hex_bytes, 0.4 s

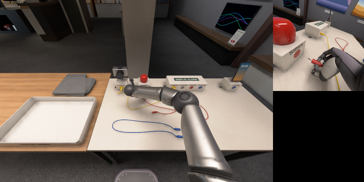R 61 533 479, 1 86 52, 100 0 -2, 2, tips 14 27 90, 16 47 92, 6 38 53, -9 36 47. Base. Head 0 46. Camera 569, 0 72 69, 100 0 0

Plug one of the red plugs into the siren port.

82B8028457F180080FFFF800800800800800800800800800800800800800800800800800
